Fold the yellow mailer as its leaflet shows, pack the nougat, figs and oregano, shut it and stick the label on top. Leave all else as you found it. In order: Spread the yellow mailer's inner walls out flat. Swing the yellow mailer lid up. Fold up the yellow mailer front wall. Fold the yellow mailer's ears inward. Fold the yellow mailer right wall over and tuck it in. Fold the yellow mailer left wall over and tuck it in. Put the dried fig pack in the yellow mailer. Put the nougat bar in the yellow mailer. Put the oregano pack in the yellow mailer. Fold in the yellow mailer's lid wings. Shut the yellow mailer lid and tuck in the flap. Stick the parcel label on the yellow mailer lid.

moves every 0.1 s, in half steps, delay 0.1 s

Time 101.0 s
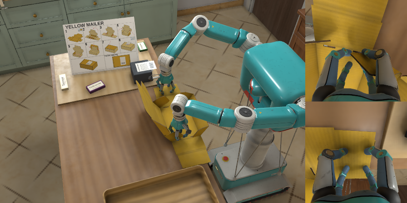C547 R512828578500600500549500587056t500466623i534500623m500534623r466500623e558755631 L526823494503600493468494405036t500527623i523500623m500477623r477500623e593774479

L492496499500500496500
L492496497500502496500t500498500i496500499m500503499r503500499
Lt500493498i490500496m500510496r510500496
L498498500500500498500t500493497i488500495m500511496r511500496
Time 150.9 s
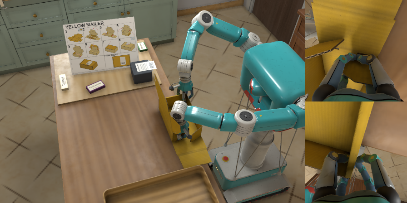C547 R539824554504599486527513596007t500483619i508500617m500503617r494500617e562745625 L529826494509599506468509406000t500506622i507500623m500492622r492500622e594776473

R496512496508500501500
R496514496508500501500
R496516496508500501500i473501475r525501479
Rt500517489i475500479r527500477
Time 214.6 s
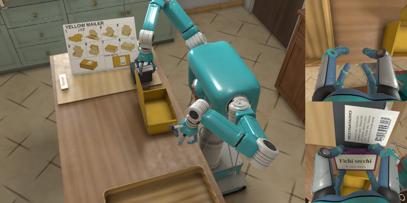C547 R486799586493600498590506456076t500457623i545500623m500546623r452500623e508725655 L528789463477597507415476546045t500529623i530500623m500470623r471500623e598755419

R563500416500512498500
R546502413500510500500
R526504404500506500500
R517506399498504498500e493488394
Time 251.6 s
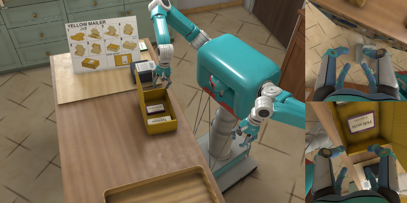C547 R506797566490600501434493575072t500458623i543500623m500543623r457500623e510724639 L587789462475597500405476518045t500529623i530500623m500470623r471500623e666755447

L500498502 B484490411
B485487418
B486485426
B488483437
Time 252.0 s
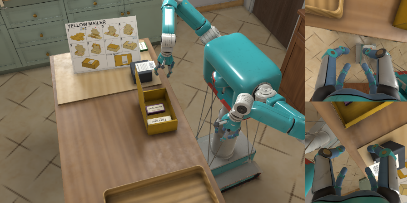C547 R511797587491600503450493586072t500458623i543500623m500543623r457500623e528724657 L569789470476597505410476536045t500529623i530500623m500470623r471500623e645755440

B490481449
R500498498 B493480465
L504498498
hold
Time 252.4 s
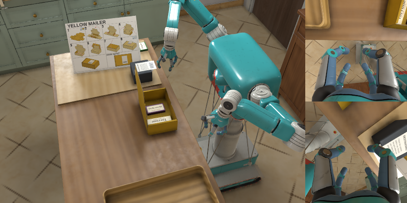C547 R514797597491600504459493591072t500458623i543500623m500543623r457500623e536724664 L561789475477597507414476545045t500529623i530500623m500470623r471500623e635755438

hold
hold
hold
hold
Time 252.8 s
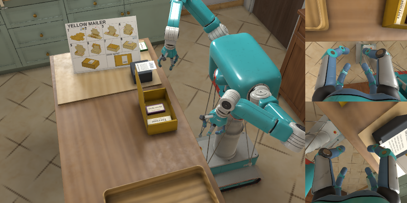C547 R515797598491600504460493591072t500458623i543500623m500543623r457500623e537724665 L561789476477597508415476546045t500529623i530500623m500470623r471500623e635755438

R500498500
hold
hold
hold
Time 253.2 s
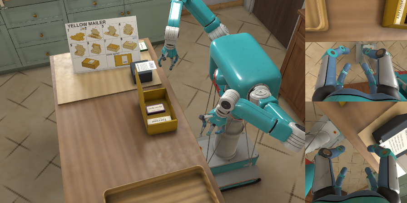C547 R515797599491600504460493591072t500458623i543500623m500543623r457500623e538724665 L560789476477597508415476546045t500529623i530500623m500470623r471500623e634755438

R489502545500484500500t500493500i507500500m500506500r494500500 B500500500
R480506590500470502500t500485500i515500500m500515500r485500500
R477510608498466502500t500485500i515500500m500515500r485500500
R477510604498464502500e532542596
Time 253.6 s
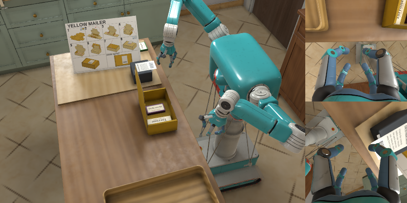C547 R512798609490599503450493586084t500451623i549500624m500548623r452500624e540728675 L560789476477597508415476547045t500529623i530500623m500470623r471500623e634755438

R474508598500462502500 L502498498
R475508600500462502500
R477510604502464502500
R475510602502466502500 L502498500
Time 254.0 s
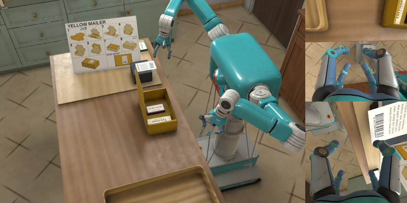C547 R505801634488599498426492567104t500441623i558500624m500558623r442500624e550741700 L560789476477597508415476547045t500529623i530500623m500470623r471500623e634755438

R472510598500470502500
R470512594500474502500
R463518583502484502500
R459524573
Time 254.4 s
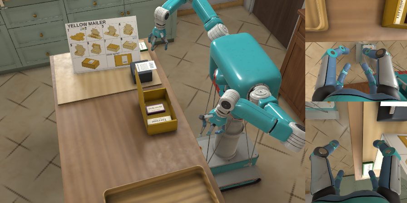C547 R498804656487599496414491549104t500441623i558500624m500558623r442500623e558751710 L560789476477597508415476547045t500529623i530500623m500470623r471500623e634755438

R457526571502500498500
R455524571e498504500
R455524571e496500498
R460522565
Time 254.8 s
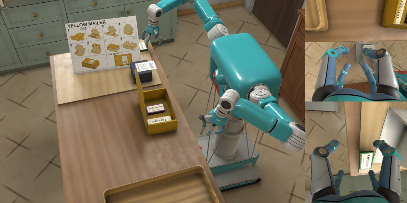C547 R488810672488599496413491549104t500441623i558500624m500558623r442500623e558752710 L560789476477597508415476547045t500529623i530500623m500470623r471500623e634755438

R477514542
hold
hold
R502496500
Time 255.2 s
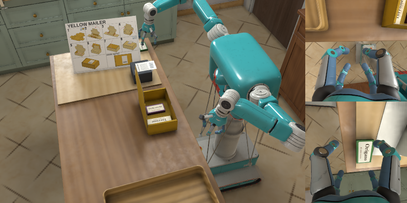C547 R483813679488599497413491549104t500441623i558500624m500558623r442500623e557753710 L560789476477597508415476546045t500529623i530500623m500470623r471500623e634755438

R498500502500502498500
R478514501500500496500 L500498502
R458530501502500494500 L500498500
R456536501504500494500
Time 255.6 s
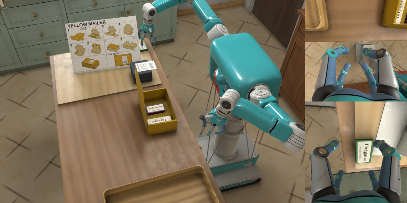C547 R480815679490599497413493549104t500441623i558500624m500558623r442500623e551752706 L560789476477597508415476546045t500529623i530500623m500470623r471500623e634755438

R468534500502500496500
R486532499500500498500
R496528500
R500516500500500500500
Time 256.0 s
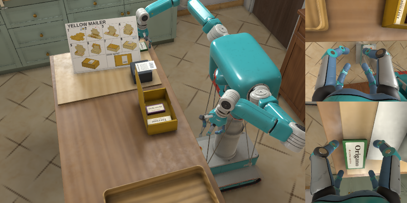C547 R474823679493600498413495549104t500441623i558500624m500558623r442500623e545753703 L560789476477597508415476546045t500529623i530500623m500470623r471500623e634755438

hold
hold
hold
R502498498t500505500i497500500m500496500r503500500
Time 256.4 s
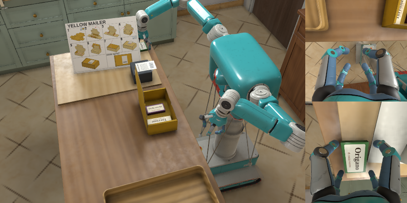C547 R474825679494600498413495549104t500441623i558500624m500558623r442500623e545753702 L560789476477597508415476546045t500529623i530500623m500470623r471500623e634755438

R504498496t500506500i496500500m500495500r504500500
R504498496m500495500
Ri496500500m500495500r504500500
Ri496500500m500495500r504500500
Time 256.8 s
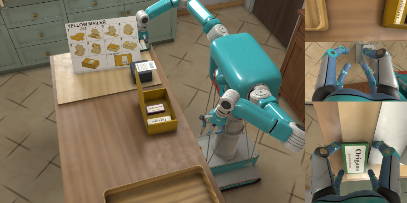C547 R474825678493600498413495549094t500447623i555500623m500554623r445500623e545753703 L560789476477597508415476546045t500529623i530500623m500470623r471500623e634755438

Rt500501500i496500500m500495500r504500500
Rt500502500i496500500m500495500r504500500
Rt500503500i496500500m500495500r504500500
Rt500503500i496500500m500495500r504500500
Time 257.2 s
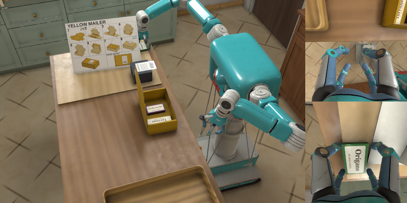C547 R474825678493600498413495549087t500448623i551500623m500548623r449500623e545753703 L560789476477597508415476546045t500529623i530500623m500470623r471500623e634755438

Rt500503500i496500500m500495500r505500500
Rt500503500i496500500m500495500
Rt500503500i495500500m500501500r499500500
Rt500504500i495500500m500501500
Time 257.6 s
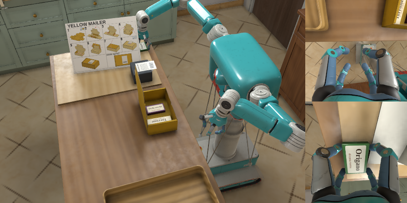C547 R474825678493600498413495549081t500451623i546500623m500545623r452500623e545753703 L560789476477597508415476546045t500529623i530500623m500470623r471500623e634755438

R502494502t500501500i499500500m500498500r502500500
R510480503500500502500t500504500i493500499m500489499r511500499
R522462505498500504500t500509499i486500498m500482497r517500498
R540452501t500513499i482500497m500480497r518500498
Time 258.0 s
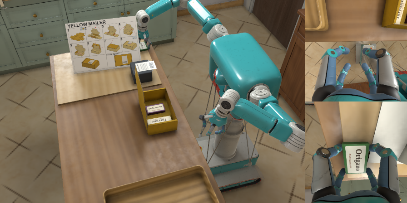C547 R476822678492600498413494549079t500452623i545500623m500544623r453500623e548752705 L560789476477597508415476546045t500529623i530500623m500470623r471500623e634755438

R552448495500500502500m500482497
R553450476500500502500r517500498
R551454459
R548460437500500500500 L500498500
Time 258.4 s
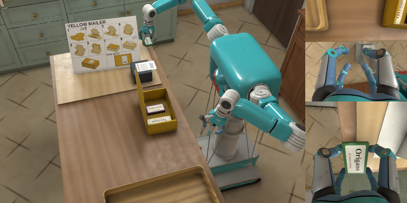C547 R486812675490600497413493549075t500455623i542500623m500543623r454500623e557753710 L560789476477597508415476546045t500529623i530500623m500470623r471500623e634755438

R547464419
R544466413
R542466413
R536474407
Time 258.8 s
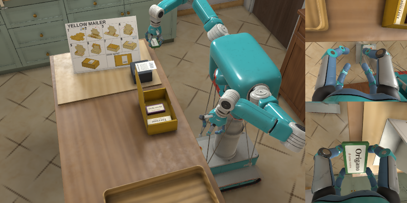C547 R496804658490600498413493549074t500456623i541500623m500543623r454500623e555749708 L560789476477597508415476546045t500529623i530500623m500470623r471500623e634755438

R528482402e463462458
R521486400e458458447
R519486400i488501498m499483497r518501497e456460441
R519488400e456462435
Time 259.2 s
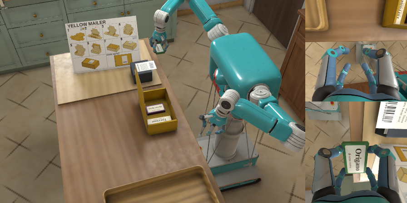C547 R503801636491600498413493549073t500456623i540500623m500543623r454500623e546741697 L560789476477597508415476546045t500529623i530500623m500470623r471500623e634755438

R517488401500500498500e457462427
R513490399t500508498i489501498m499483497r517501497
R507492399i489501498m499483497r517501497
R497494400500502498500t500507499i489502498m499483497r517501498
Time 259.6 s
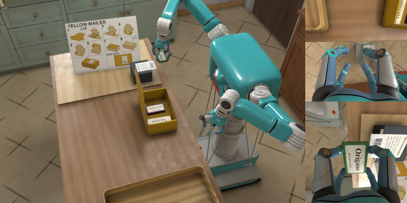C547 R506799613492600498413494549072t500457623i539500623m500543623r454500623e537734679 L560789476477597508415476546045t500529623i530500623m500470623r471500623e634755438

R491496398500504498500i489502498m498483497r517501498e464482404
R487498399i489502498m498483497r517502498e472488404
R487498399498502500500i489502498m498483497r517502498e476496403
R487498401500502500500i488502498m498483497r517502498
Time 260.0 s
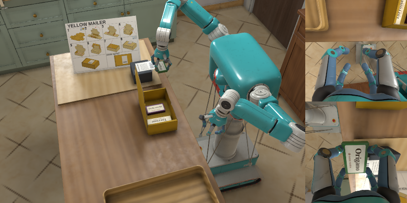C547 R505799593493600498414495550073t500456623i540500623m500542623r454500623e531731662 L560789476477597508415476546045t500529623i530500623m500470623r471500623e634755438

R487498399500502500500i488502498m498484497r517502498
R487500399i487502498m498484497r517502498
R487504401498502500500i487502498m498484497r517502498
R487506401i486502498m498484498r517502498e499522400
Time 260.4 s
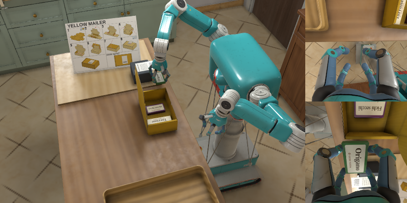C547 R502800570494600499414496552074t500455623i542500623m500542623r455500623e526733640 L560789476477597508415476546045t500529623i530500623m500470623r471500623e634755438

R487506399i486502498m498484498r516502498
R487504399500500502500i486502497m498484497r516502497
R488506407500502502500i486502498m498484497r516502498
R492502442i486502498m498484497r516502498
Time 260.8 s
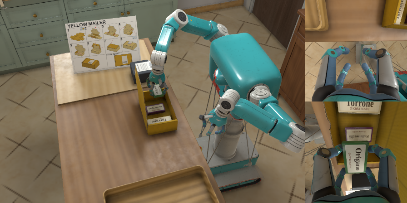C547 R499802545494600499415496552075t500454623i542500623m500542623r455500623e528743611 L560789476477597508415476546045t500529623i530500623m500470623r471500623e634755438

R499498482i486502498m498484497r516502498
Ri486502498m498484497r516502498
R500496502i486502498m498484497r516502498
R500500500i486502498m498484497r516502498
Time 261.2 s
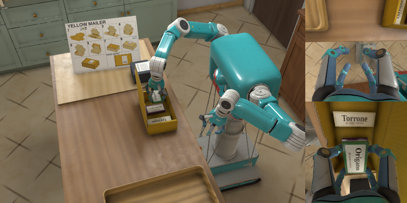C547 R498803540494600498415495553075t500454623i542500623m500542623r455500623e529745609 L560789476477597508415476546045t500529623i530500623m500470623r471500623e634755438

R500524500i486502498m498484497r516502498
R500548498i486502498m498484497r516502498
R500558496i486502498m498484497r516502498
R498556496500500498500i486502498m498484497r516502498
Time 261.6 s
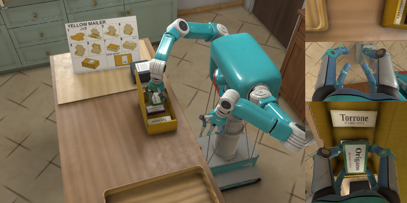C547 R498810540494600498415495553075t500454623i542500623m500542623r455500623e527749608 L560789476477597508415476546045t500529623i530500623m500470623r471500623e634755438

R500548498i486502498m498484497r516502498
R500536500i486502498m498484497r516502498
R502530500i486502498m498484497r516502498
R502524502i486502498m498484497r516502498
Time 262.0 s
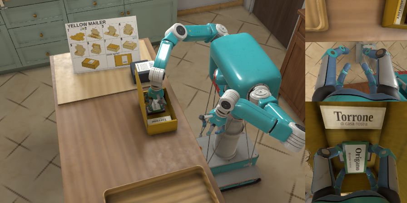C547 R497820539495600498415496553075t500454623i542500623m500542623r455500623e525753608 L560789476477597508415476546045t500529623i530500623m500470623r471500623e634755438

R502512502i486502498m498484497r516502498
Ri486502498m498484497r516502498
Ri486502498m498484497r516502498
Ri486502498m498484497r516502498
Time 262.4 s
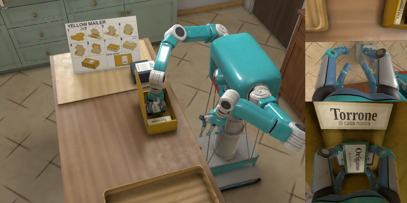C547 R498823540495600498415496553075t500454623i542500623m500542623r455500623e525754608 L560789476477597508415476546045t500529623i530500623m500470623r471500623e634755438

Rt500508499i489502498m498488498r512501498 Lt500496500i496500500m500503500r504500500
Rt500503500i496501500m499496500r504500500 Li495500500m500504500
Rt500499500i501500500m500501500r499500500 Lt500496500m500504500r504500500
Rt500498500i502500500m500502500r498500500 Lt500496499i495500499m500505499r505500499
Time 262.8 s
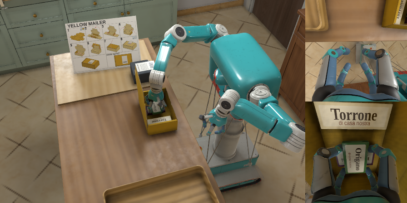C547 R498823540495600498415496553076t500454623i543500623m500543623r454500623e525754608 L560789476477597508415476546040t500526623i527500623m500473623r473500623e634755438

Rt500497500i503500500m500503500r497500500 Lt500490496i487500495m500513495r513500495
Rt500496500i503500500m500504500r497500500 Lt500501500i499500500m500501500r500500501
Rt500494500i509500500m500509500r494500500 Lt500503501i503500501r497500501
Rr494500500
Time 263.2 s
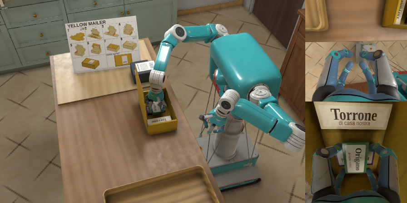C547 R498823540494600498415496553085t500449623i546500623m500547623r450500623e525754608 L560789476477597508415476546028t500521622i520500621m500480621r480500622e634755438

Rt500499500i505500500m500505500r497500500 Lr497500501
Rm500501500r500500499
Rr501500500 L498492502
L481470513498502504500
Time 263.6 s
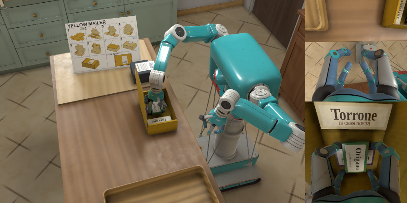C547 R498823540494600498415496553093t500447623i553500623m500553623r447500623e525754608 L560789476477597508415476546035t500524623i524500623m500476623r475500623e634755438

L460446527499504508500
R500498500 L450436533499504508500
R500494500 L450434533497504508500
R504476500 L452434531497504508500
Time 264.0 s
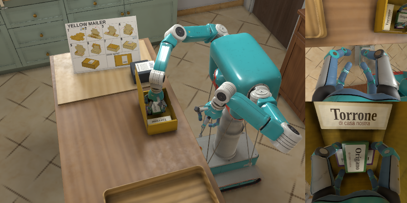C547 R497823539494600498415496553093t500447623i553500623m500553623r447500623e525754608 L551778482472596507417472549035t500524623i525500623m500476623r475500623e617754438

R506454502500500502500e510472501 L452434531497504508500
R510434503499500508500e517452509 L448442536497502508500
R513420507497500512500 L447452540496500506500
R510418523491500511500 L443456544494500506500
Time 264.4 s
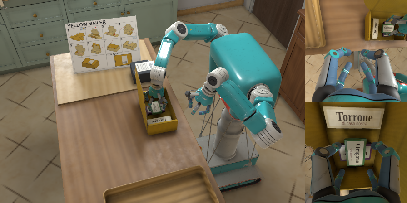C547 R499812540490600498415493553093t500447623i553500623m500553623r447500623e528745610 L539765489467594505420469552035t500524623i525500623m500476623r475500623e600750443

R503424542484498505500 L439458546494500506500e431470545
R496432564480498499500 L437460548494498504500e437466550
R493438579478498493500 L439460548494498504500e447460554
R485440581477498489500 L439460548494498506500e454460557
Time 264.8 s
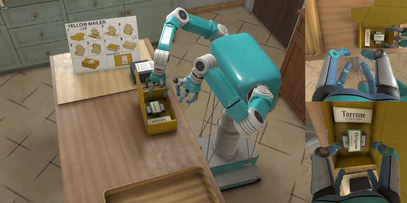C547 R498798548487598487415496553093t500447623i553500623m500553623r447500623e527736625 L527757498464593502421469552035t500524623i525500623m500476623r475500623e588744451

R477440578477498487500 L439460546494498506500
R467440572479498485500 L439462546494500504500e458466565
R458440569481498483500 L439464544494500504500e466462568
R454442567483498485500 L439478542494500504500
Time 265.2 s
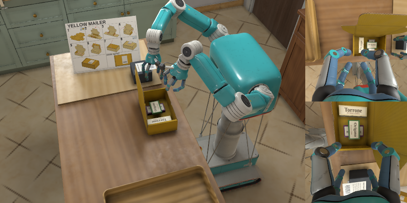C547 R492783567498595468415515551093t500447623i553500623m500553623r447500623e525736651 L511748509461592497421468553035t500524623i525500623m500476623r475500623e576734469

R450448561483500489500 L436498538494498502500
R435466544484508501500 L432508535496498500500
R427488523487514513500 L434510536496500500500
R447508487491510513500 L436510536496500500500
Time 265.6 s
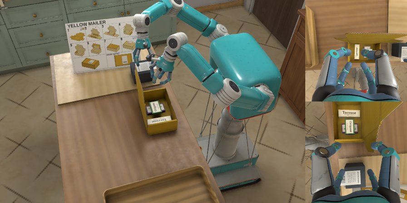C547 R480774577502590457417525550093t500447623i553500623m500553623r447500623e524739657 L498748516461592493421470553035t500524623i525500623m500476623r475500623e568733480

R471520462e489506463 L440508534496500500500
R490514467e494502468 L463504520
L490498505498498502500
hold
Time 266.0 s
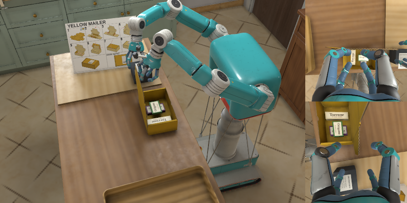C547 R472778572495589454418523552093t500447623i553500623m500553623r447500623e522741652 L485750523461592491421472554035t500524623i525500623m500476623r475500623e561734495

hold
R499514492t500504500i497500500m500496500r504500500 L482508495500502500500
R499530482500498502500i496500500r505500500 L465518492
R499536480t500504500i496500500m500495500r505500500 L476528496
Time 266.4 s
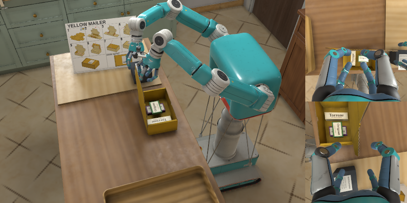C547 R472780571495589454418522552089t500449623i552500623m500551623r449500623e521742651 L483751522461591491421471554035t500524623i525500623m500476623r475500623e560736497

R501532482i496500500m500495500r505500500 L494532498500500502500
R503526484t500502500i496500500m500495500r505500500 L502534498
R501524486i496500500m500495500r505500500 L502532500
R499524488t500503500i495500500m500495500r505500500 L500518502
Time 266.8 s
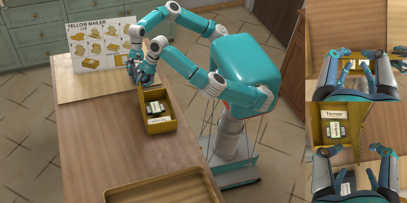C547 R472787567495589454417522552081t500452623i547500623m500546623r454500623e519745649 L480759522460591491421471554035t500524623i525500623m500476623r475500623e559740492

R499520490t500503500i495500500m500495500r505500500
R504510494t500504500i495500500m500495500r505500500
Rt500505500i495500500m500495500r505500500
Rt500505500i495500500m500495500r505500500 L502498500
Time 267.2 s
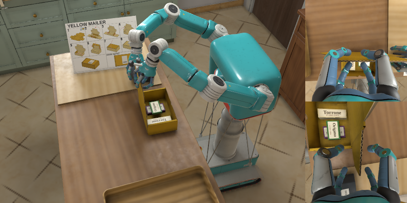C547 R472791565495589454417522552071t500456623i542500623m500541623r460500623e519747649 L480761522460591491421471554035t500524623i525500623m500476623r475500623e559740492

Rt500505500i495500500m500495500r505500500
Rt500505500i495500500m500495500r505500500
Rt500505500i494500500m500495500r505500500
Rt500505500i494500500m500495500r505500500
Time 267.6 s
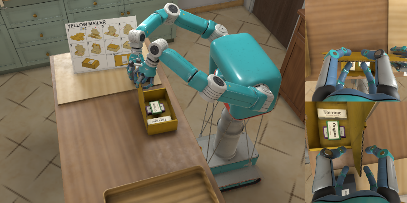C547 R472791565495589454417522552061t500462623i537500624m500536623r465500623e519747649 L480761522460591491421471554035t500524623i525500623m500476623r475500623e559740492

Rt500505500i494500500m500494500r505500500
Rt500505500i494500500m500494500r505500500
Rt500505500i494500500m500494500r505500500
Rt500505500i494500500m500494500r505500500
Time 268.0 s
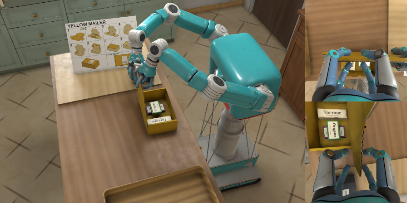C547 R472791565495589454417522552047t500469623i529500624m500529623r471500623e519747649 L480761522460591491421471554035t500524623i525500623m500476623r475500623e559740492

Rt500505500i494500500m500494500r505500500
Rt500505500i494500500m500494500r505500500
Rt500505500i494500500m500494500r505500500
Rt500505500i494500500m500494500r505500500
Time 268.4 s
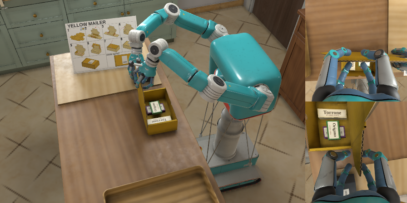C547 R472791565495589454417522552036t500474623i523500624m500523623r476500623e519747649 L480761522460591491421471554035t500524623i525500623m500476623r475500623e559740492

Rt500505500i494500500m500494500r506500500
Rt500505500i494500500m500494500r506500500
Rt500505500i494500500m500494500r506500500
Rt500505500i494500500m500494500r506500500
